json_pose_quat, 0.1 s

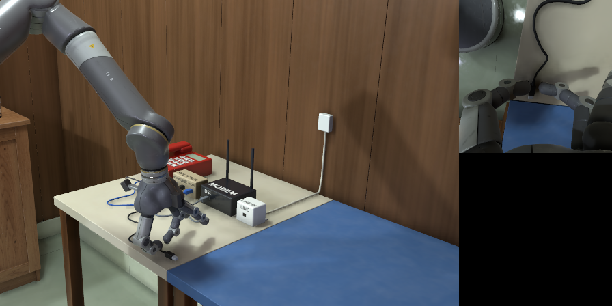R 495 -178 804, 12 1 -99, 99 10 12, 12, tips 0 -20 157, 30 124 157, 0 16 158, -30 123 158. Base. Camera -274 -1014 1409, 73 61 -31, 65 -76 3
{"arm": {"position": [0.495, -0.178, 0.804], "rotation": [0.043, 0.669, 0.741, 0.045], "gripper": 0.012, "thumb": [0.000, -0.020, 0.157], "index": [0.030, 0.124, 0.157], "middle": [0.000, 0.016, 0.158], "ring": [-0.030, 0.123, 0.158]}, "base": [0.000, 0.000, 0.000]}

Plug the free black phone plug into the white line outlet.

{"arm": {"position": [0.497, -0.178, 0.792], "rotation": [0.043, 0.667, 0.742, 0.046], "gripper": 0.017, "thumb": [0.000, -0.021, 0.158], "index": [0.030, 0.125, 0.157], "middle": [0.000, 0.019, 0.160], "ring": [-0.030, 0.125, 0.157]}}
